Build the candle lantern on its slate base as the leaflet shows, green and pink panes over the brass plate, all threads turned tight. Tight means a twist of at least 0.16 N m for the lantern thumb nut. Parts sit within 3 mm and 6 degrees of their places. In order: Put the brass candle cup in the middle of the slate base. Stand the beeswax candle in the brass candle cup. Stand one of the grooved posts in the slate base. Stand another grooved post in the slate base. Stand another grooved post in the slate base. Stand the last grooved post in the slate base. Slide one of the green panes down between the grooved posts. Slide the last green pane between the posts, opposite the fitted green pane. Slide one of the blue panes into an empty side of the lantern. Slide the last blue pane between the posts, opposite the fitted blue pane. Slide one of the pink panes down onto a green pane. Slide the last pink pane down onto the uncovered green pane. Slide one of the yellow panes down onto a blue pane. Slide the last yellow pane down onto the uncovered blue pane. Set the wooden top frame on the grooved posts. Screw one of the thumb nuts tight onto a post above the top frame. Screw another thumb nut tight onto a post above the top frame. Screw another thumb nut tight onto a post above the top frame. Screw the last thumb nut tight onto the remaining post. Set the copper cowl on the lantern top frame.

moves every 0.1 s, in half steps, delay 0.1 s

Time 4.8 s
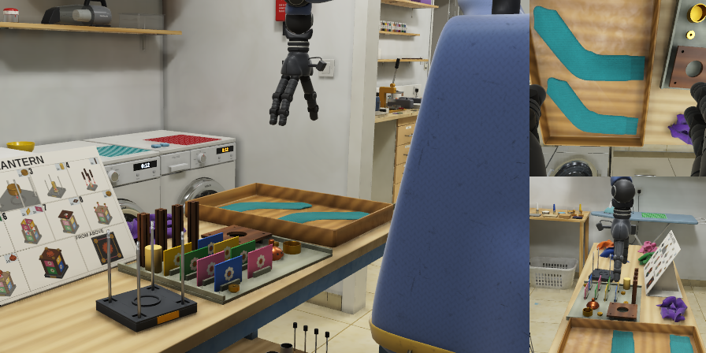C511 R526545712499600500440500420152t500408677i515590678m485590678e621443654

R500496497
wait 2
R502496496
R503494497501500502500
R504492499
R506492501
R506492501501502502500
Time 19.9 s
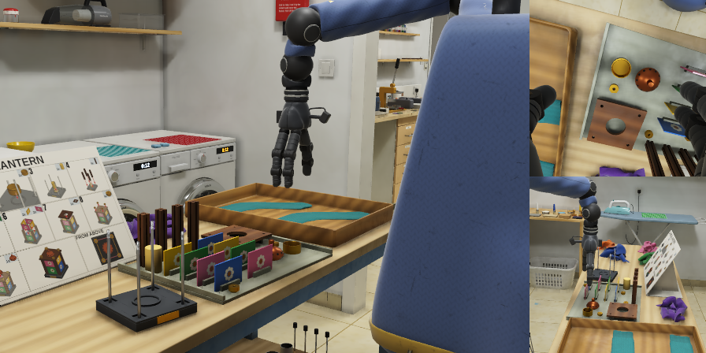C511 R522576649501600500460500408133t500421677i515577678m485577678e626462665

R503544495500460500500t500506500i500488500m500488500
R503544495500462500500t500507500i500487500m500487500
R503546495501462502500t500508500i500488500m500488500
R503546495500462503500t500508500i500488500m500488500e501536514
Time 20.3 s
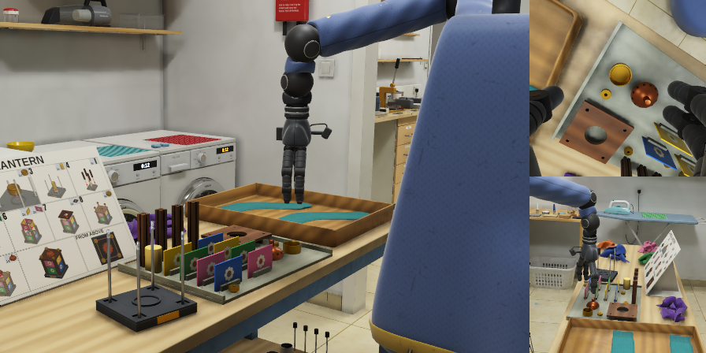C511 R523586649501600500488500401110t500430677i515562678m485562678e623466667

R503546495498460501500t500508500i500488500m500488500e501550520
R503544495500460500500t500509500i500488500m500488500e497546518
R502542496500464500500t500509500i500488500m500488500e496532514
R503536495500470500500t500510500i500489500m500489500e496520508
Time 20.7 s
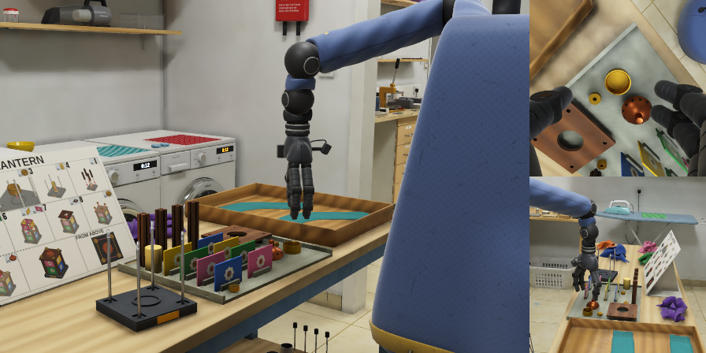C511 R523596648501600500517500401085t500440677i515548678m485548678e622474670

R502520496501480502500t500510500i500495500m500495500
Rt500511500i500496500m500496500
Rt500512500
Rt500502500i500497500m500497500
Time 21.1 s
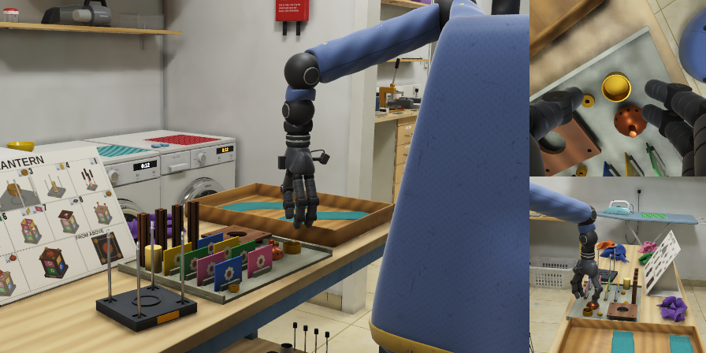C511 R524602648501600500532500405064t500452677i515539678m485539678e621476671

R500498497t500509498i500491498m500491498
R497504497t500502500i500499500m500499500
R493516495t500510498i500494499m500494499
R491528495t500501501i500504501m500504501e487538513
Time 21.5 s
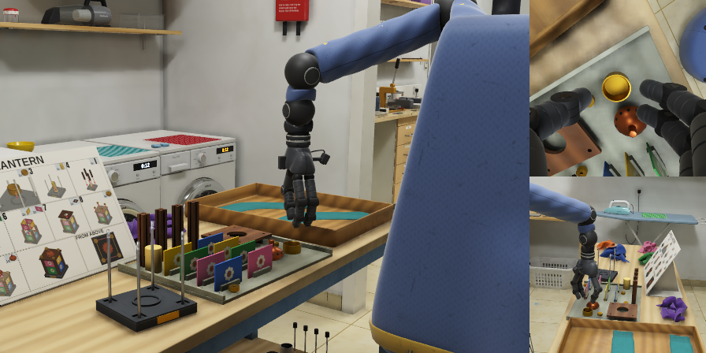C511 R523602648500600500532500405049t500461676i515533677m485533677e621476671

R489534496e488550517
R492530496e493540513
hold
hold
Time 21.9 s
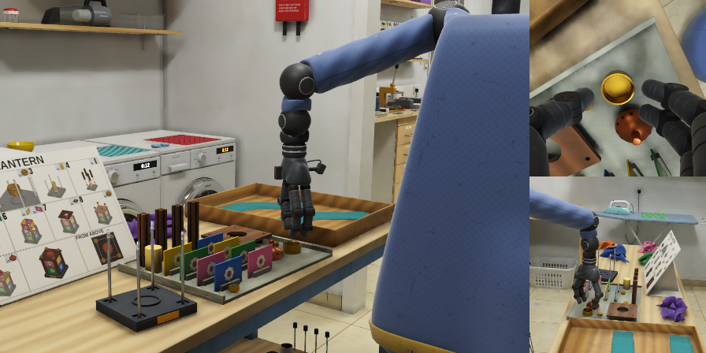C511 R521609648501600500531500405051t500462677i515536678m485536678e618483673

hold
hold
R499504498
R496510498
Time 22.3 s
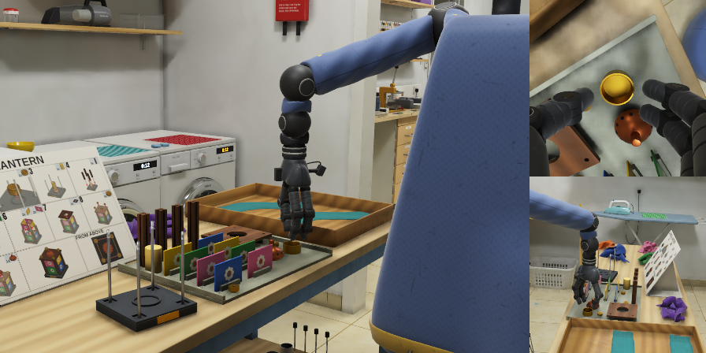C511 R521609647500600500532500405052t500462677i515536678m485536678e618483673

R496522498
R499530498
R502532499
R502528496
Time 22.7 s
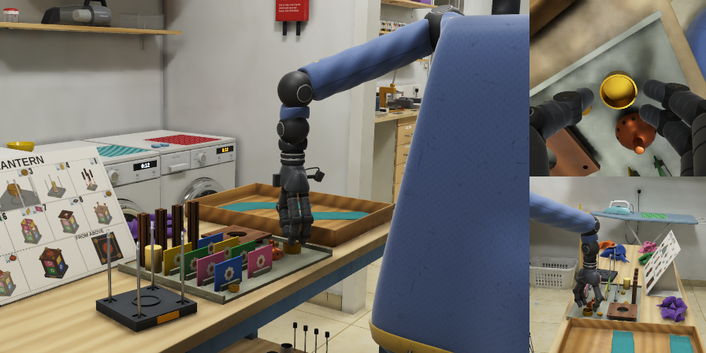C511 R521614648501600500531500405052t500462677i515536678m485536678e616486674

R500516497
hold
hold
hold
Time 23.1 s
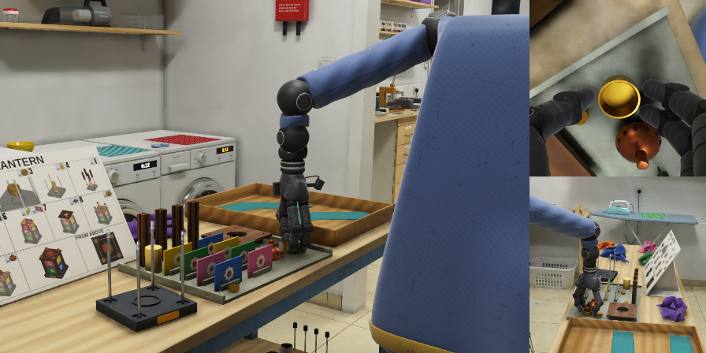C511 R521618648500600500532500405052t500462677i515536678m485536678e615488674

Rt500505500i500495500m500495500
hold
Rt500505500i500495500m500495500
Rt500505500i500495500m500495500
Rt500505500i500495500m500495500
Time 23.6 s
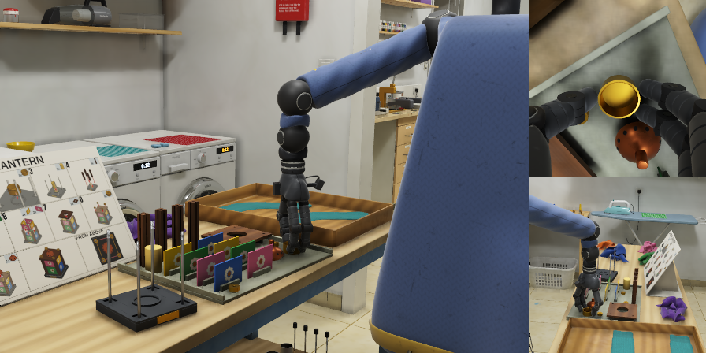C511 R521618648500600500532500405042t500467677i515532678m485532678e615488674

Rt500501500i500499500m500495500
Rt500503499i500498499m500498499
Rt500508497i500495498m500495498
Rt500510497i500494498m500495498
hold
R500486497i500493499m500494499
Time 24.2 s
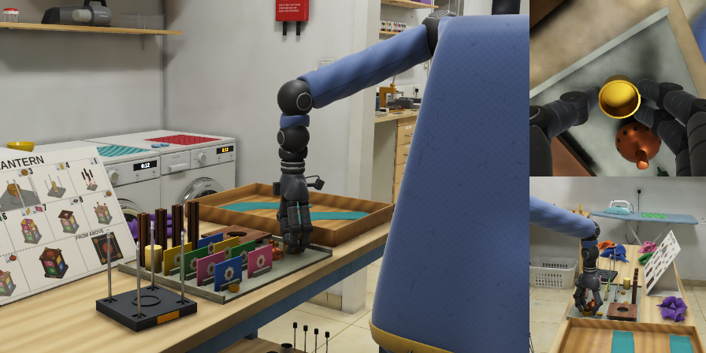C511 R521618648500600500532500405037t500469676i515530678m485529678e615488674

R500466497e510486497
R494442489e511474494
R484422477500496500500e498462488
R468422454500494500500i500493498e473458486
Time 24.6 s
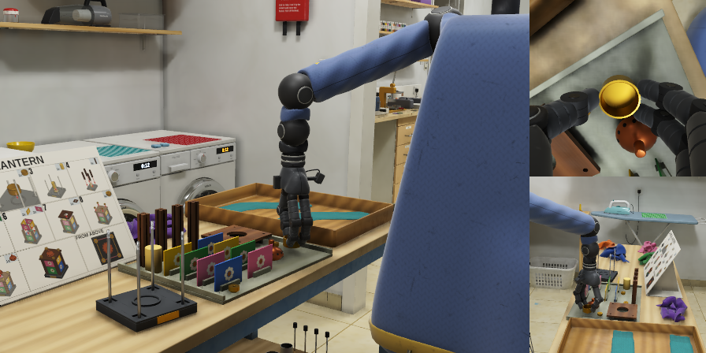C511 R520612647500600500532500405037t500470676i515529678m485529678e617485674

R449434433500490500500t500510498i500492498m500493498e445454483
R435448419499488498500t500511497i500491498m500492498
R430458413499488498500t500512497m500491498
R431464412500490500500e412472476
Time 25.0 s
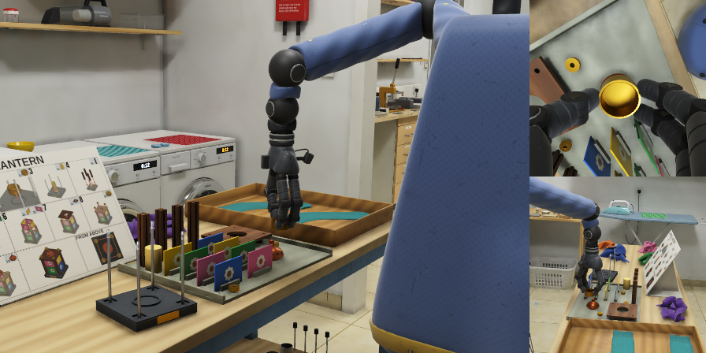C511 R511599635500600500538500407037t500470676i515529678m485529678e606475670

R433466410500490500500e411470472
R433464410500488500500e412470468
R433466410498488501500e413476465
R431464412498488501500e416476463
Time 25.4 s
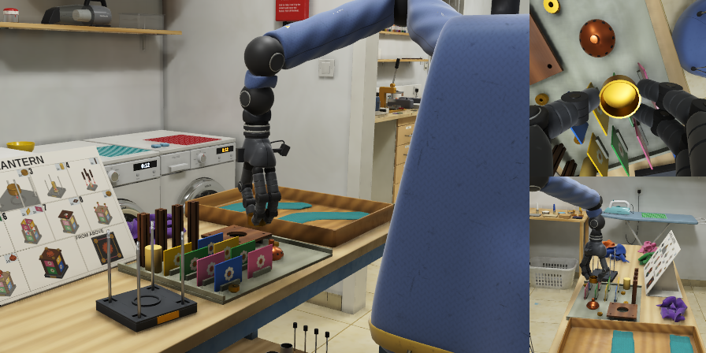C511 R497592617500600501545500411036t500470676i515530678m485529678e586468663

R431464412498488501500e418474459
R431466412500488500500
R430466410500490500500
R430466410498490501500e421482450
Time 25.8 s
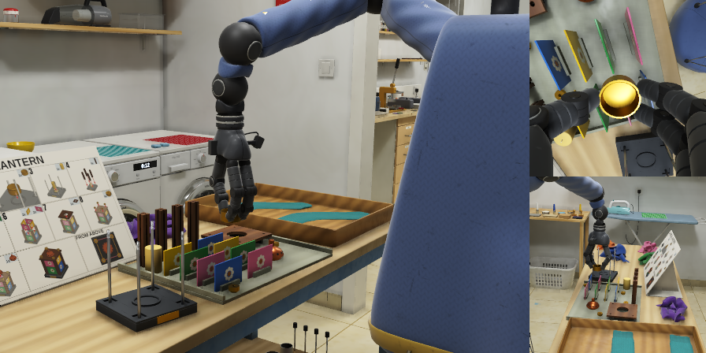C511 R482585599500600500552500415036t500470676i515530678m485529678e568461654

R433466410498488501500e426480447
R431464412498488501500e425482442
R431466412498488501500e425484439
R430466410498488501500
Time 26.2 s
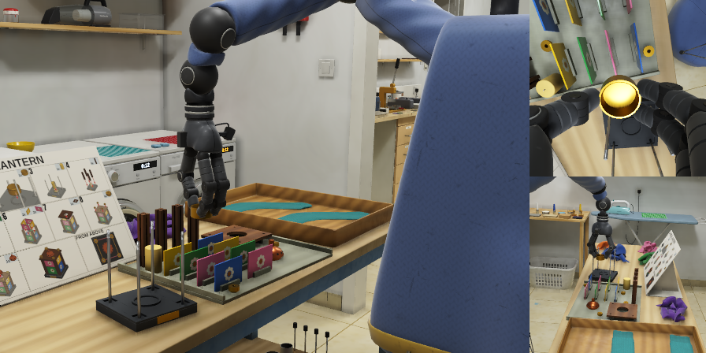C511 R468579581501600500559500419036t500470676i515530678m485529678e550457641

R433468410501490502500
R434474412501490502500
R437484415498490501500e433496433
R449500433498492501500
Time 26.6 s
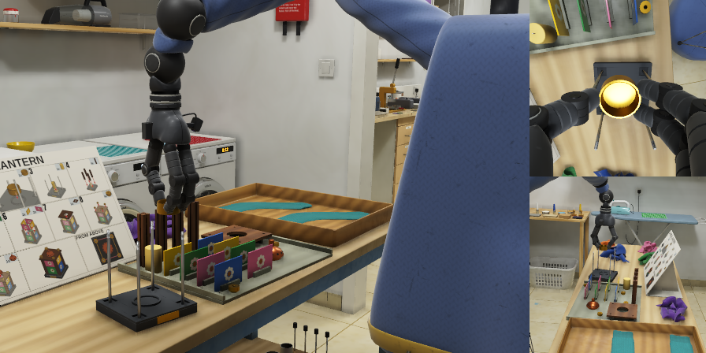C511 R453572562500600500565500424036t500470676i515530678m485529678e535453627

R468518457498494501500
R485522479
R495512494501498502500
hold
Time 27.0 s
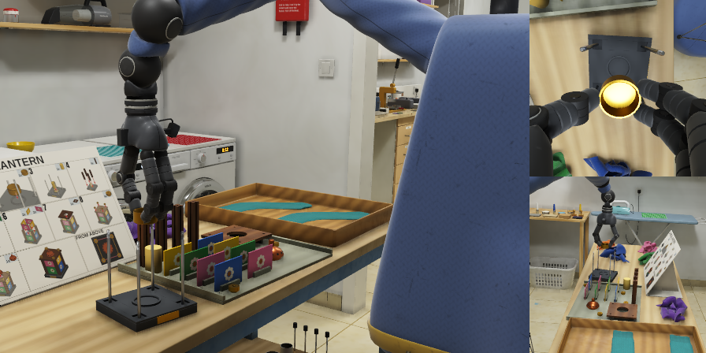C511 R445575553501600499569499427036t500470676i515530678m485529678e526455619

hold
Rt500511497i500490497m500491497
R502506496498500501500
R502522496
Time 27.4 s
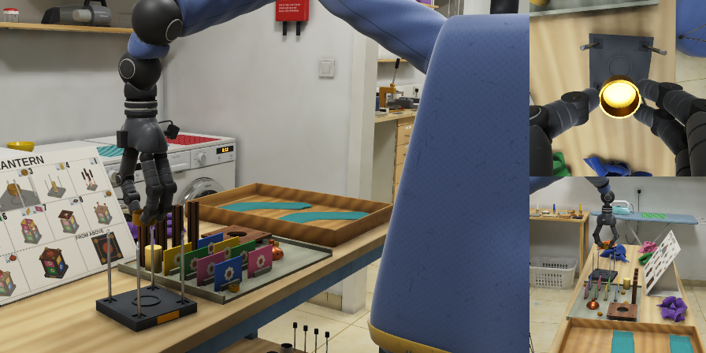C511 R445575552500600500569500428036t500470676i515530678m485529678e526455618

R503534495
R502536493
R502544493
R502556496498498501500e483536508
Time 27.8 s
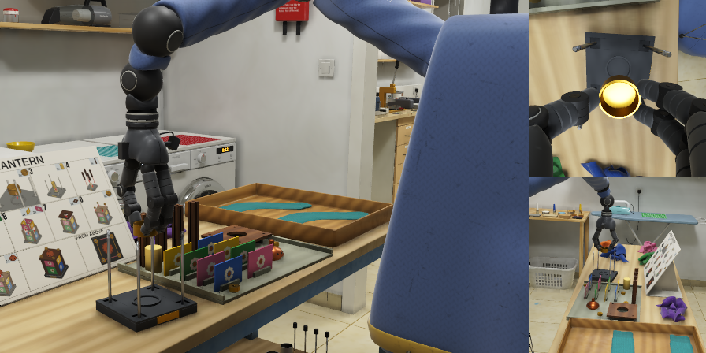C511 R445582552500600499569500428036t500470677i515529678m485529678e524459620

R503568497
R502574499
R502576496
R500572497
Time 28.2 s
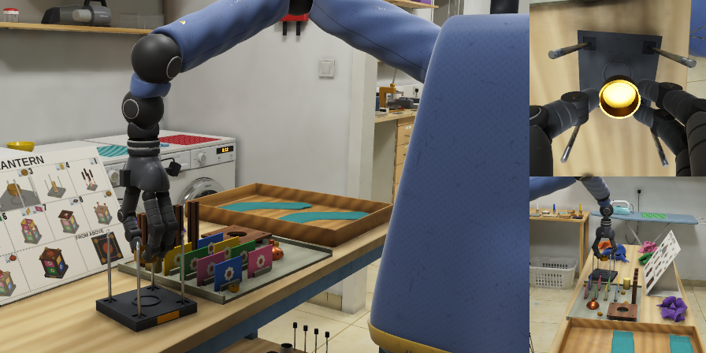C511 R446596552499600499570499428036t500470677i515529678m485529678e520467622

R500560497e480542501
R502548499e485530497
R502528496e490520498
Re496512501
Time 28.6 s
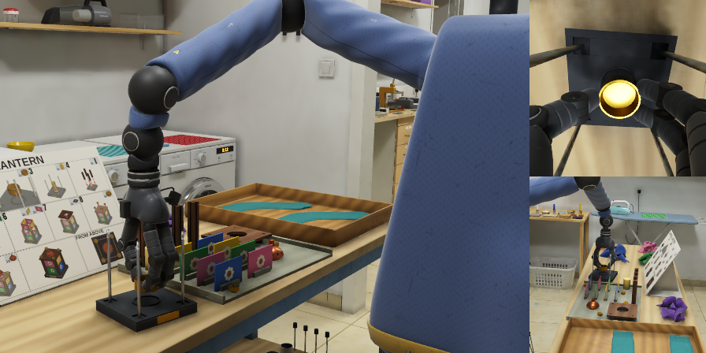C511 R446609552500600499570499428036t500470677i515529678m485529678e516475622

hold
hold
hold
R500500500
R498502501
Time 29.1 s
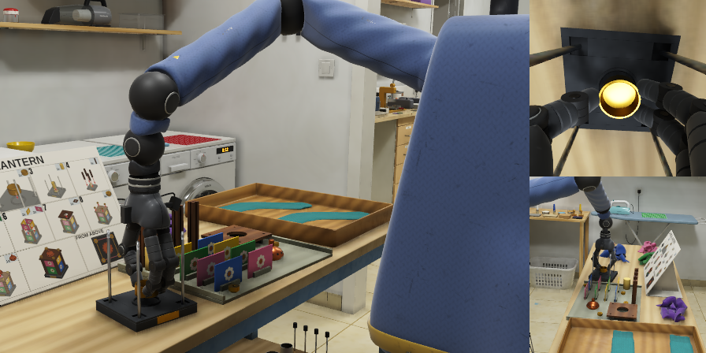C511 R446611552499600499570500428036t500470677i515529678m485529678e516476622

R498504501
R500506500
R500508497
R500506497
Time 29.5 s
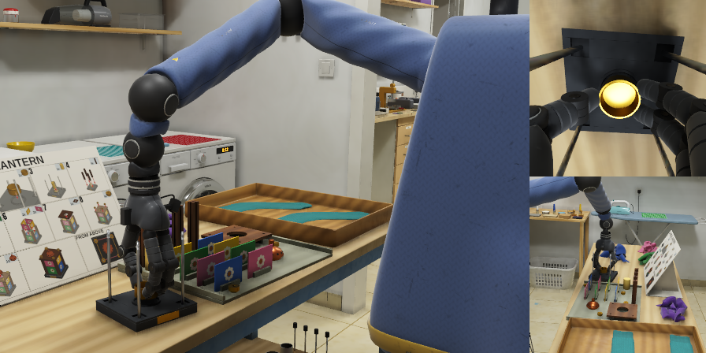C511 R445612552499600499570500428036t500470677i515529678m485529678e516477622

R500506497
R500506497
R500506497
R500506497
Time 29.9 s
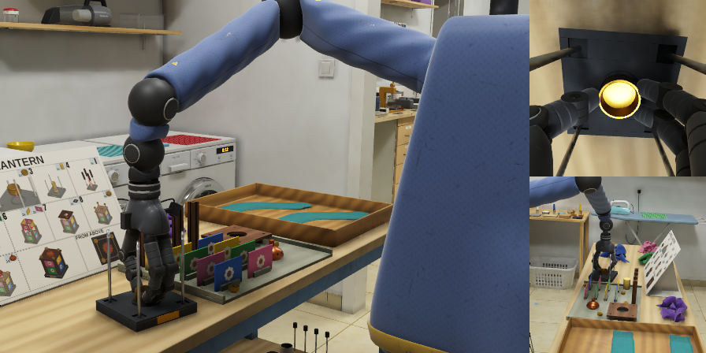C511 R445614552499600499570500428036t500470677i515529678m485529678e515479622

R500504497
R500498497
hold
hold
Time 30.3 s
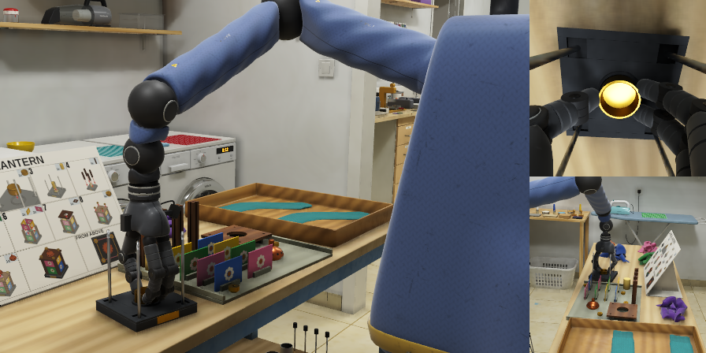C511 R445615552499600499570500428036t500470677i515529678m485528678e515479622

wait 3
Rt500511497i500491498m500492498
R502498499t500505499i500496499m500496499
Rt500499500i500501500m500501500
Rt500498500i500502500m500502500
Rt500497500i500503500m500503500
Rt500497500i500503500m500503500
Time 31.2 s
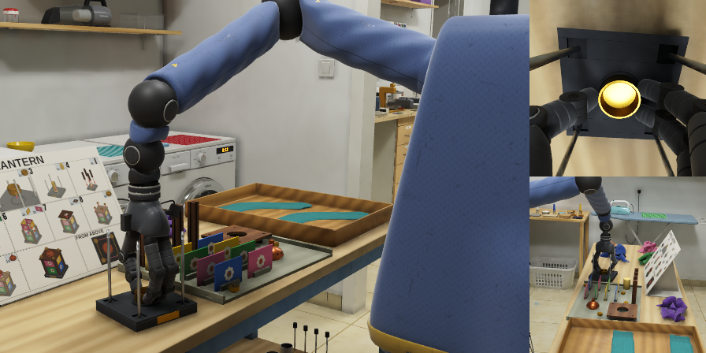C511 R445615552499600499570500428040t500468677i515531678m485531678e515479622

R500498497t500497500i500503500m500503500
hold
hold
Rt500499500
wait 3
R500484497
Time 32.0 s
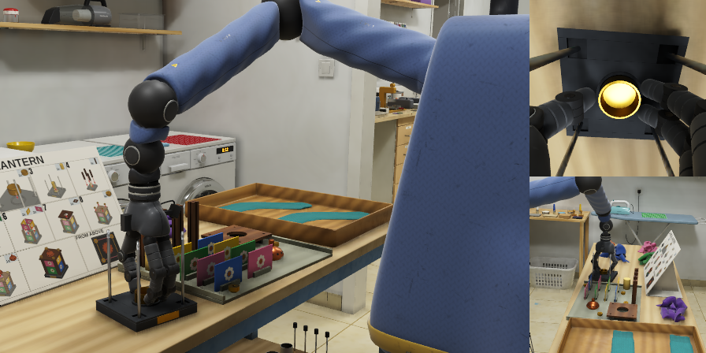C511 R445615552499600499570500428048t500464677i515534678m485534678e515479622

R500464497
R500438497
R502414499
R500398497e527438491
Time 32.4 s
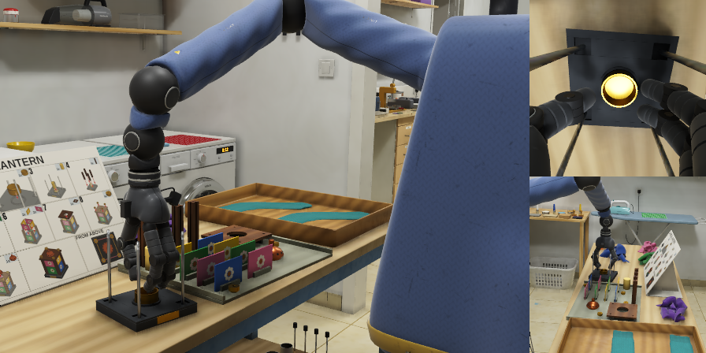C511 R445608552499600499570500428048t500464677i515534678m485534678e517475623

R500388497502500499500
R499384496
R500386497
R499406511500488497500e532446492
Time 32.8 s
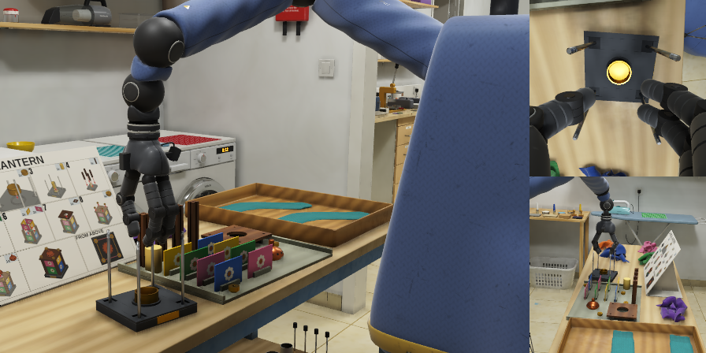C511 R445583552499600499570500428048t500464677i515534678m485534678e523461621

R497434531500470497500e532454498
R495468551500456500500e528472506
R493498565500448500500
R494516569500446500500
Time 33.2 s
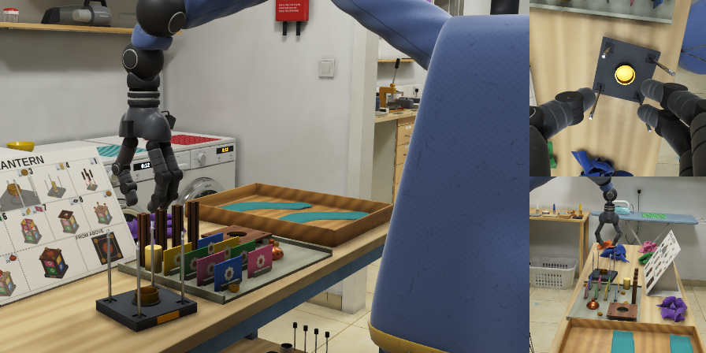C511 R445572560499600499584500446048t500464677i515534678m485534678e531451621

R493522570502446499500
R493524567502446499500
R493526565500446500500e510500510
R494526566501446502500
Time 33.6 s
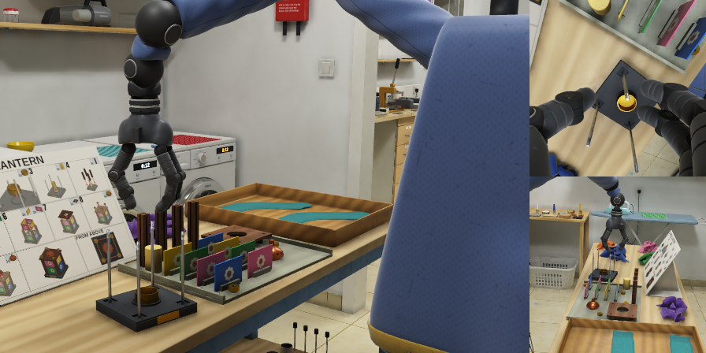C511 R443577575501600499599499483048t500464677i515534678m485534678e534452624

R493524567501446502500
R494526566501444502500
R494530566500444500500
R493532565501446502500
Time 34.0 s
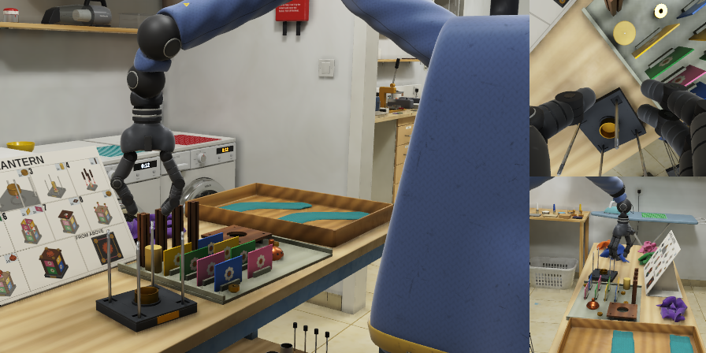C511 R442583590500600499597500523048t500464677i515534678m485534678e536451626

R495534563501446502500e499530524
R496540555501446502500e497542531
R496550547500448500500e493558536
R497554528501460502500e488558530
